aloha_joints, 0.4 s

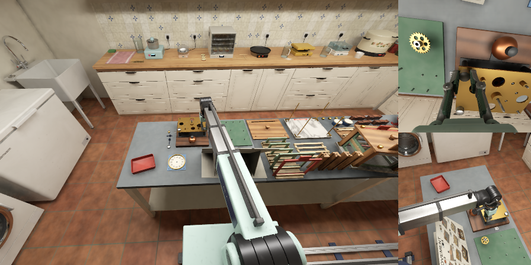R joints -7 85 149 150 0 -85 -1, 800 93 110, 0 0 -100, -15 99 0, 23. Torso joints 711. Base. Head -2 48. Camera 34 167 900, 67 -3 -74, -4 -100 0
[-0.123, 1.487, 0.149, 0.150, 0.000, -1.488, -0.024, 0.24, 0.711, 0.000, 0.000, 0.000, -0.043, 0.831]

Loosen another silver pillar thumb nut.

[-0.123, 1.487, 0.149, 0.150, -0.001, -1.487, -1.102, 0.00, 0.711, 0.000, 0.000, 0.000, -0.043, 0.831]
